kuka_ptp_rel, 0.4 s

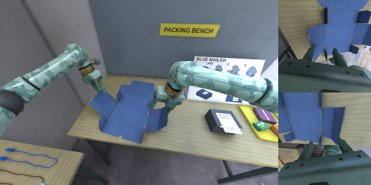R joints 90 27 -86 102 117 -94 94, 449 -36 1023, 0 24 -97, 15 -96 -23, 75. L joints 71 49 -55 83 128 -119 50, 526 295 1025, -3 -29 -96, -35 -89 28, 55. Torso joints 365. Base. Head 9 43. Camera 139 13 1407, 72 12 -68, 16 -99 0

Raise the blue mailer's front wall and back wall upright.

R: PTP_REL {A1 1.97, A2 -6.61, A3 -1.94, A4 -0.45, A5 2.50, A6 -5.22, A7 -5.94}
L: PTP_REL {A1 0.40, A2 -4.78, A3 0.23, A4 1.68, A5 -2.00, A6 -1.71, A7 -8.75}
